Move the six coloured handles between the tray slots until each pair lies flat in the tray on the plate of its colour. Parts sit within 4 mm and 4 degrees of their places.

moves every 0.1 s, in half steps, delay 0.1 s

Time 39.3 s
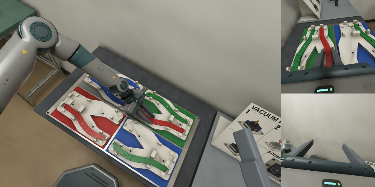C562 R565561268500507600597524498128e609626189 L543701319567566466455499411030e433602351

L497498499500500500490
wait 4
L497482499
L497466499
L496452500500498500500
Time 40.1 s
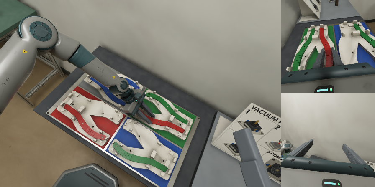C562 R565561268500507600597524498128e609626189 L543699319567566466455499411030e433600351

L494452501500494500500
L487462506499482498500
L480476514499466498500
L469486524499446498500
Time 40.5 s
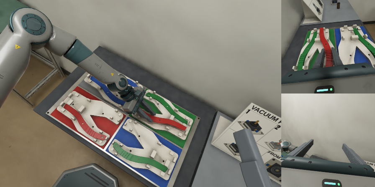C562 R565561268500507600597524498128e609626189 L542692320570566471463499407030e430594350

L460488533500428500500
L451490537500416500500
L446488540500408500500
L442490537500406500500
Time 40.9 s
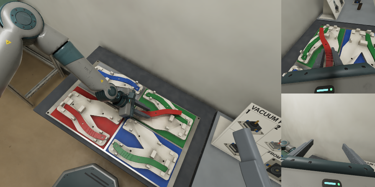C562 R565561268500507600597524498128e609627189 L536691326576565504506499400030e426592351

L442492535500406500500
L438492533501406502500
L437494531503404501500
L435494525503404501500
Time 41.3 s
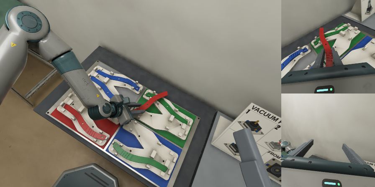C562 R565561268500507600597524498128e609627189 L527690332565566537551498414030e430594350

L433496522503404501500
L431496518500404500500
L428500513500404500500e585540465
L427500509500404500500e574544468
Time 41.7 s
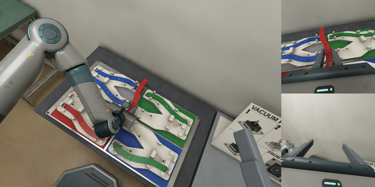C562 R565561268501507600597524498128e609626189 L516689336536566566588499453030e443599346

L424502504501404502500e572530465
L422504500501404502500e573504458
L420506497501404502500e572472451
L421506494501404502500e562464454
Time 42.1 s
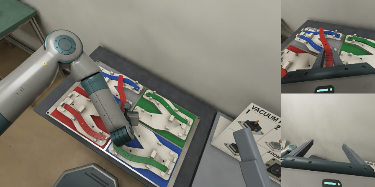C562 R565561268501507600597524498128e609626189 L502690337491566575599500512030e458602339

L420506490500404500500e548470461
L419508489499404498500e524494481
L420510486499406498500
L423510484499412498500e488522512
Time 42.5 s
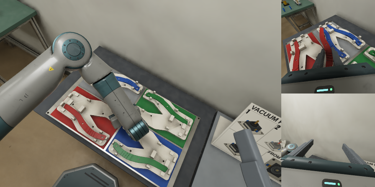C562 R565561268501507600597524498128e609626189 L489692336453566559578500562030e462599335

L432510484500422500500e489510510
L449506487500440500500e492502506
L466502490500460500500e492502506
L481500494500478500500e494506505
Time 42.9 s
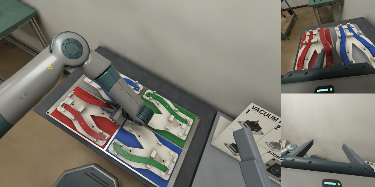C562 R565561268500507600597524498128e609626189 L480693334436566539551500586030e460600336

Le500502500
hold
L497498499
hold
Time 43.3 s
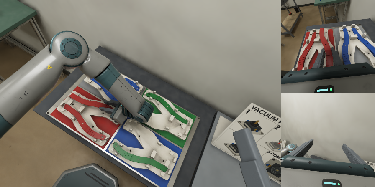C562 R565561268500507600597524498128e609626189 L479693334433566534546500589030e460600337

hold
L497510499
L497522499
L497532499500498500500
L497532499
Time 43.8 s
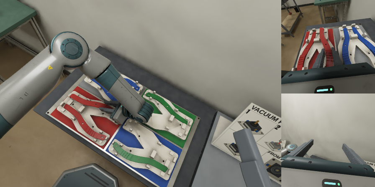C562 R565561268500507600597524498128e609626189 L479696334433566535546500589030e460602337

L497528499
L496520497500500500518
L497510499
L497504499
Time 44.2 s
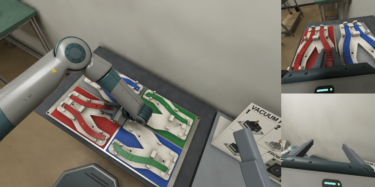C562 R565561268500507600597524498128e609626189 L479700334432566534545500589041e461605337

hold
hold
hold
L497484499
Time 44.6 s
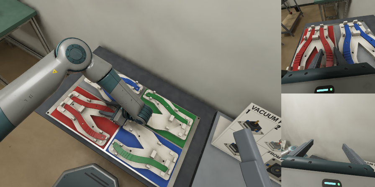C562 R565561268500507600597524498128e609626189 L479701334433566534545500589048e461606337

L498468501
L505452515500504500500
L516448532500508500500
L533462564500514500500
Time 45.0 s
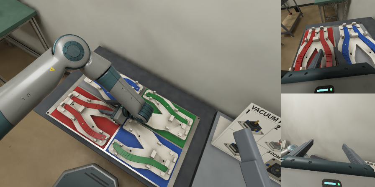C562 R565561268500507600597524498128e609626189 L479696335433566535546500589048e460603337

L547480586500516500500e509490491
L545496587500516500500
L536504569500514500500
L519506540
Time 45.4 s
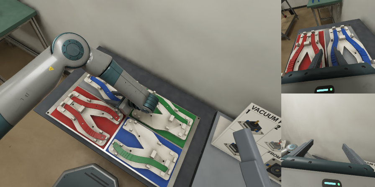C562 R565561268500507600597524498128e609626189 L487692348436566540553501585048e461600336

hold
hold
L498498501
hold
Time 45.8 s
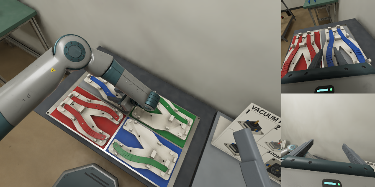C562 R565561268500507600597524498128e609626189 L489693351437566541555501583048e461601336

hold
L498514501502500499500
L498528501
L498540501
L497538499
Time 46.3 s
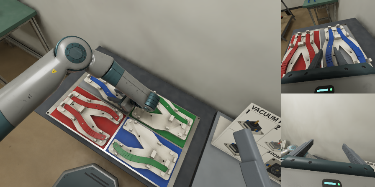C562 R565561268500507600597524498128e609626189 L489696351437566542555500583048e462603336

L497526499
L497512499
hold
L497500499499500498460
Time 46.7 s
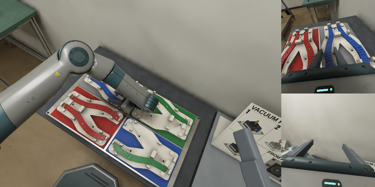C562 R565561268500507600597524498128e609626189 L489700351437565542555500583048e463607336

L497500499499500498460
L497500499499500498469
hold
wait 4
L497484499
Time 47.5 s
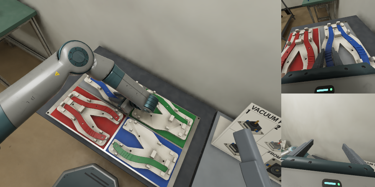C562 R565561268500507600597524498128e609626189 L489700351437566542555500583030e463607336

L497468499
L499454498500502500500
L502452499502506499500e500464496
L509462496503518501500e506466490
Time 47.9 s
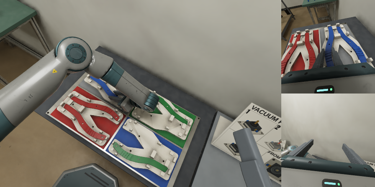C562 R565561268500507600597524498128e609626189 L489695351438566542556500583030e461603336

L519474493500534500500e510468488
L533486486501556502500e513470485
L545488482500572500500e510460484
L552490479500586500500
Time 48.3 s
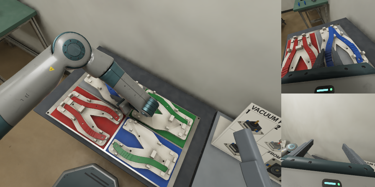C562 R565561268500507600597524498128e609626189 L493692350448566555572500569030e462598335

L557488475500590500500
L557490472500594500500
L557490470500594500500
L556492468500594500500
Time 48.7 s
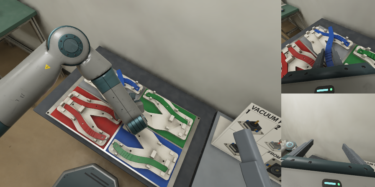C562 R565561268500507600597524498128e609626189 L503690346482565574597499524030e463591333

L553494463498594501500e458482523
L553496458498594501500e442496537
L550496453498594501500e417524558
L550498451499594498500e401536566
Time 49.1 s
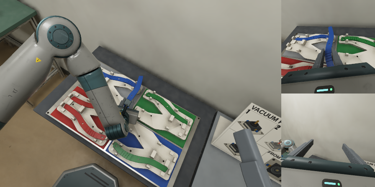C562 R565561268500507600597524498128e609626189 L512690340522566572596500470030e457586335

L545498447499594498500e382550573
L543500443501596497500e377548567
L540502440501596497500e372548561
L540502436501596497500e386532545
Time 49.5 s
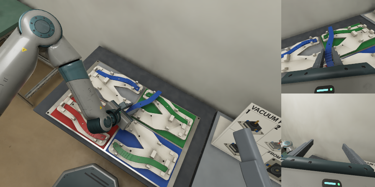C562 R565561268500507600597524498128e609626189 L520690331556566550566500425030e440592346

L537504435499596498500
L537504431499596498500
L533506430499596498500
L530508425500594500500
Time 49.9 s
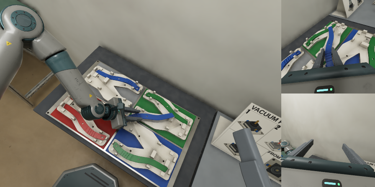C562 R565561268500507600597524498128e609627189 L527691319574565513518500402030e425595352

L527508427500594500500
L524508430500588500500
L519508439498578501500
L513506454498558501500
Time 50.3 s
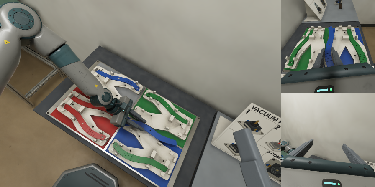C562 R565561268500507600597524498128e609627189 L531692307571565474465501406030e424593352

L507504468500540500500
hold
L499498494500510500500
hold
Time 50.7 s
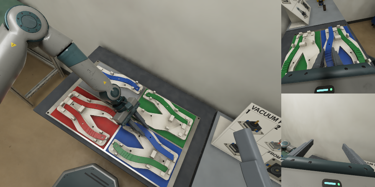C562 R565561268500507600597524498128e609626189 L533693302563566459445500417030e429594351

hold
hold
hold
L499510498499498498500
L498522496
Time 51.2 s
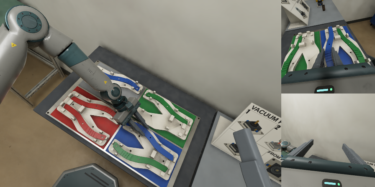C562 R565561268500507600597524498128e609626189 L533693302563566458444500417030e429594351

L498532496
L499532498
L499526498
L499520498502500499518
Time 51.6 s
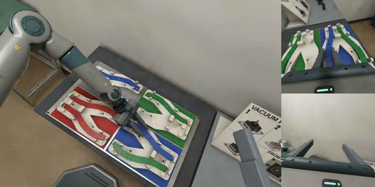C562 R565561268500507600597524498128e609626189 L533698302563565458445500417030e429600352

hold
hold
hold
hold
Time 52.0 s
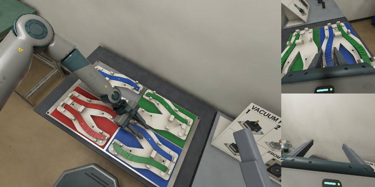C562 R565561268500507600597524498128e609626189 L533700302563565459445501417048e430601352

hold
L497484499
L496470497
L489454487499498498500
L478448469497496499500
L458454433497492499500
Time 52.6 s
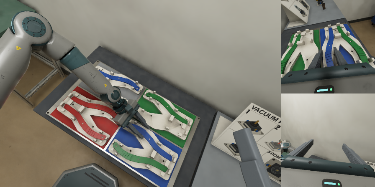C562 R565561268500507600597524498128e609626189 L533696301564565459445501416048e428596351

L441466402497490499500
L428486380498488496500
L426502376498488496500
L437510399498490496500
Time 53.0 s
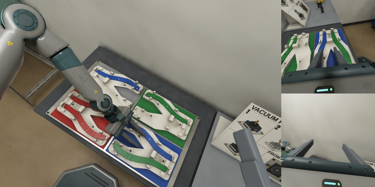C562 R565561268500507600597524498128e609626189 L525691288566564461450500414048e427593351

L456512428497492499500
L474506461
hold
L495500494499500498500
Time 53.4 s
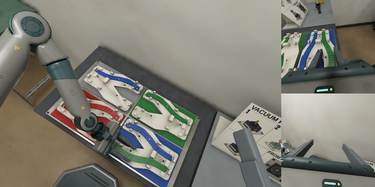C562 R565561268500507600597524498128e609626189 L516693274569563465455500411048e429599352

hold
hold
L497498499
L497506499
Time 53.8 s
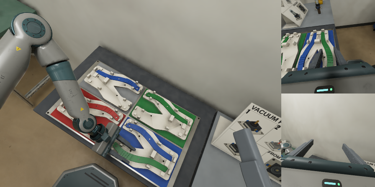C562 R565561268500507600597524498128e609626189 L516693274569563464455500411048e428600352

L499522498
L499536498
L499540498
L497532499
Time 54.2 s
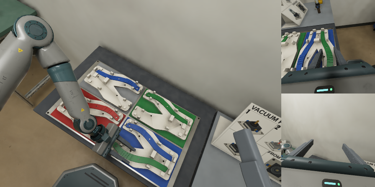C562 R565561268500507600597524498128e609626189 L517697274569563464454500411048e429605352

L497518499
hold
hold
L497500499501500502460
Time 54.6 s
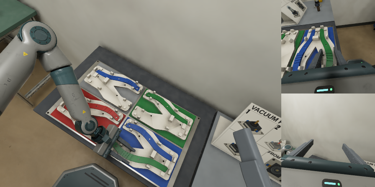C562 R565561268500507600597524498128e609626189 L516700273569562464454500411048e429608353

L497500499501500502460
L497498499500500500464
hold
hold
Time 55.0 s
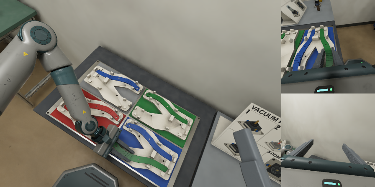C562 R565561268500507600597524498128e609626189 L516700273569563464454500411030e430608352

hold
L497482499
L497468499
L499454503
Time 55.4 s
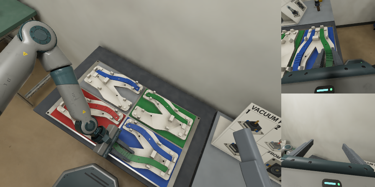C562 R565561268500507600597524498128e609626189 L516699273569563464454500411030e429607352

L504450507
L515458531
L530468557
L550476593
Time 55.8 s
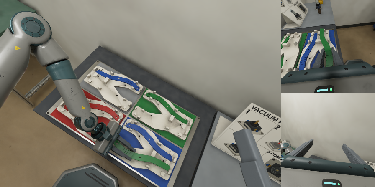C562 R565561268500507600597524498128e609626189 L519692277569563464454500411030e428597352

L567480623502500499500
L579488644
L584498653
L578510645
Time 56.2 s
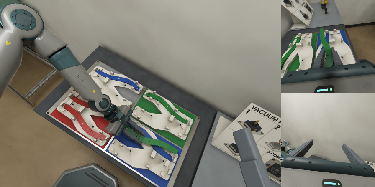C562 R565561268501507600597524498128e609626189 L532690299569563464454500411030e425593351

L568516629
L550516598
L535510567
L517506534
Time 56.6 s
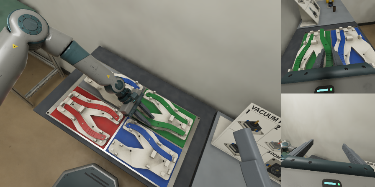C562 R565561268501507600597524498128e609626189 L541692316569563464454500411030e427598352

L507500514
hold
hold
hold
L497510499
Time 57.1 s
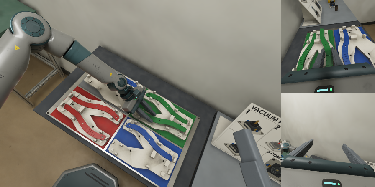C562 R565561268500507600597524498128e609626189 L543693319569563465454500411030e429599352

L497522499
L497532499
L497534499
L497528499500498500500
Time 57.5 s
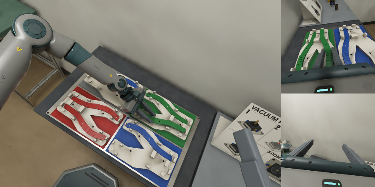C562 R565561268500507600597524498128e609626189 L543696319569563465454500411030e429602352

L497520499500498500518
L497510499
L497504499500500500500
hold
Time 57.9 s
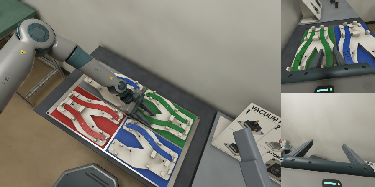C562 R565561268500507600597524498128e609626189 L543700319569563465455500411048e429606352

hold
hold
L497484499
L496468500
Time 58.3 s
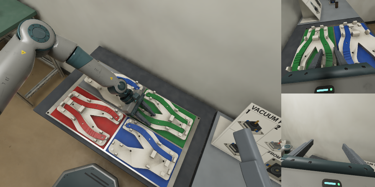C562 R565561268500507600597524498128e609626189 L543700319569563465455500411048e429606352

L492456502500492500500
L487454504500484500500
L478464509501466502500
L468474516501448502500e480450496
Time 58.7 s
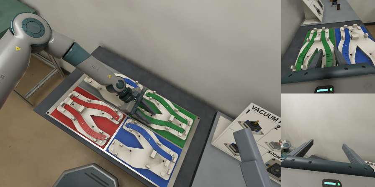C562 R565561268500507600597524498128e609626189 L542694320571563469460500408048e428601352

L458484523500430504500e488460495
L451488526500418504500e497472495
L447490533501412506500e514480493
L443492534499410507500e532488489
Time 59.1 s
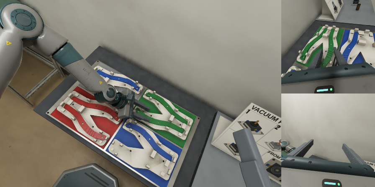C562 R565561268500507600597524498128e609626189 L536691323576565498498499400048e425593351

L445492538499410507500
L446492540498410505500
L449492545498410505500
L450494547498408505500
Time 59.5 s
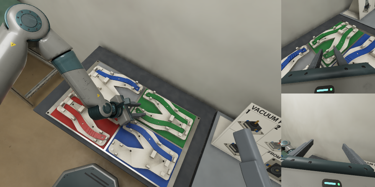C562 R565561268500507600597524498128e609627189 L527690330565568534547499412048e431592349

L451496551498408505500
L453496554497408504500
L457498557497408504500
L458500560495408503500e559518475
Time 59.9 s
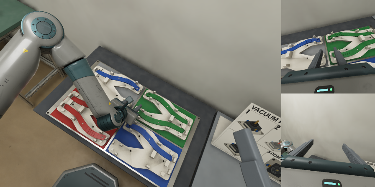C562 R565561268501507600597524498128e609626189 L519690340534570563588499453048e444594345

L461500566495408503500e552524479
L465500569496408500500
L464504571496408500500
L467506574496408500500
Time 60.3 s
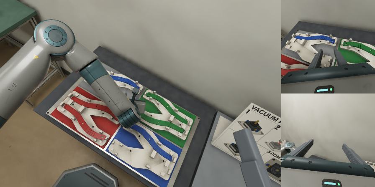C562 R565561268501507600597524498128e609626189 L513690352498573569600500504048e451598342

L467506578495408498500
L472506578495410498500
L473508580496412497500
L474508579498414496500e540554478
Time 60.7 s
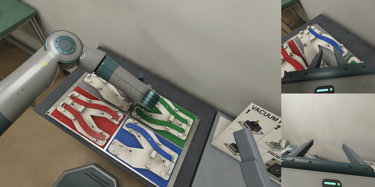C562 R565561268501507600597524498128e609626189 L509692363468575558588501548048e455604341

L477508576498420496500
L481506570500428496500
L486504554500444496500
L487502537501462497500
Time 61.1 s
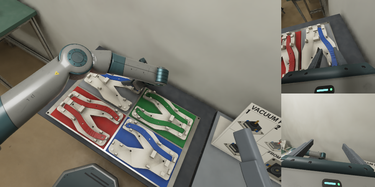C562 R565561268501507600597524498128e609626189 L506693376446576536557501582048e461613337

L492500520501480497500
hold
hold
hold
